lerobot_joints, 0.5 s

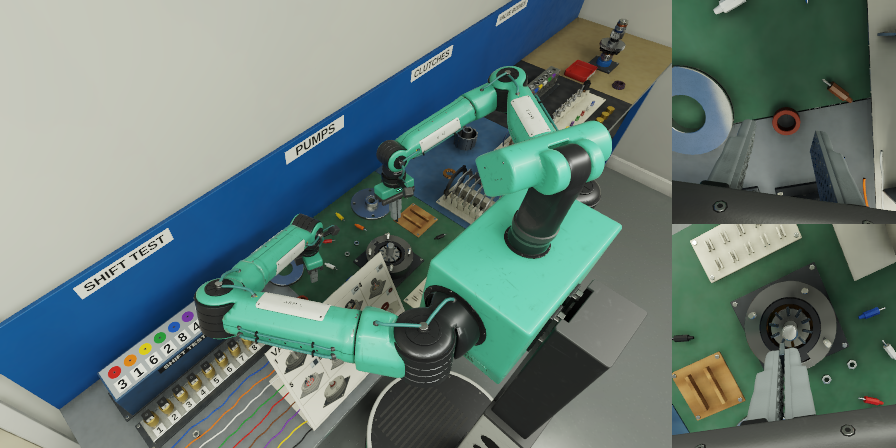R joints 96 40 -109 116 -81 75 -95, 460 -145 256, -20 4 -98, 22 98 0, 3. L joints 83 33 -109 101 -101 69 -38, 546 133 140, 0 0 -100, -94 34 0, 45. Torso joints 837. Base. Camera -68 572 1273, 47 -42 -77, -69 -73 -2
{"right_j1.pos": 95.9, "right_j2.pos": 40.1, "right_j3.pos": -109.1, "right_j4.pos": 115.9, "right_j5.pos": -80.8, "right_j6.pos": 75.1, "right_j7.pos": -94.9, "right_grip.pos": 3, "left_j1.pos": 82.9, "left_j2.pos": 33.1, "left_j3.pos": -109.2, "left_j4.pos": 101.3, "left_j5.pos": -101.4, "left_j6.pos": 68.8, "left_j7.pos": -38.4, "left_grip.pos": 41, "t1.pos": 836.8, "forward.pos": 0.0, "left.pos": 0.0, "turn_left.pos": 0.0}

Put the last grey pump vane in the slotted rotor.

{"right_j1.pos": 85.0, "right_j2.pos": 36.6, "right_j3.pos": -112.5, "right_j4.pos": 103.0, "right_j5.pos": -86.1, "right_j6.pos": 68.3, "right_j7.pos": -100.8, "right_grip.pos": 0, "left_j1.pos": 82.8, "left_j2.pos": 33.1, "left_j3.pos": -109.2, "left_j4.pos": 101.3, "left_j5.pos": -101.5, "left_j6.pos": 68.7, "left_j7.pos": -38.4, "left_grip.pos": 41, "t1.pos": 838.2, "forward.pos": 0.1, "left.pos": -0.2, "turn_left.pos": 0.0}
